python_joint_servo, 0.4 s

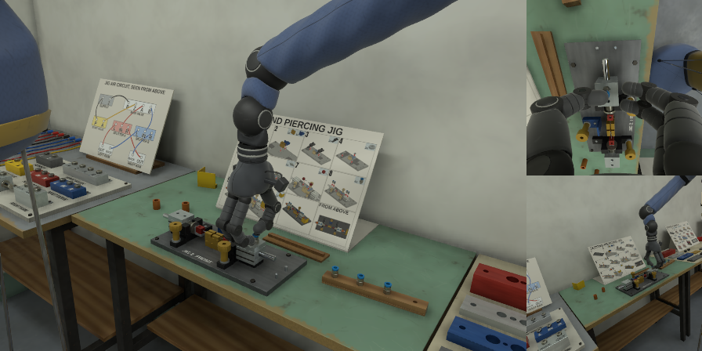R joints 82 63 -119 127 -62 -25 -6, 477 -364 82, 1 0 -100, -90 44 -1, 18, tips 0 -20 155, 15 20 160, -15 20 160. Torso joints 886. Base. Camera -317 -604 521, 91 25 -34, 27 -96 2
arm.servo_j([1.425, 1.107, -2.069, 2.214, -1.078, -0.433, -0.097])
arm.gripper.move(0.018)
arm.move_thumb(0.000, -0.020, 0.155)
arm.move_index(0.015, 0.020, 0.160)
arm.move_middle(-0.015, 0.020, 0.160)
torso.move(0.886)
base.move(0.000, 0.000, 0.000)

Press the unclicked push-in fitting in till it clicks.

arm.servo_j([1.440, 1.111, -2.058, 2.230, -1.108, -0.409, -0.079])
arm.gripper.move(0.023)
arm.move_thumb(0.000, -0.025, 0.164)
arm.move_index(0.015, 0.021, 0.160)
arm.move_middle(-0.015, 0.021, 0.160)
